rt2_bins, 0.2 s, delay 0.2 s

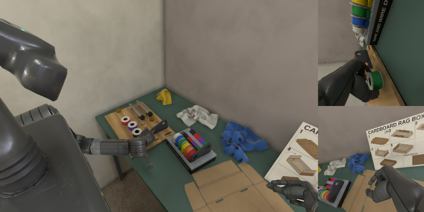R 519 -237 210, -5 78 -62, 95 -14 -26, 3, tips 15 33 124, 16 60 125, 6 44 74, -10 40 66, -21 39 60. L 362 314 46, -3 71 -71, -100 -5 0, 33, tips 16 -14 124, 15 -80 125, 7 -44 70, -9 -40 62, -21 -39 55. Base. Camera 71 -235 741, 48 64 -60, 79 -61 -3

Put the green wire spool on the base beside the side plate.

0 128 128 128 128 128 128 246 128 128 128 128 128 128 128 128 128 128 128 128 128 128 128 135 120 151 89 127 122 207 128 128 128 128 128 128 128 128 127 127 128 127 128 128 127 128 128 128
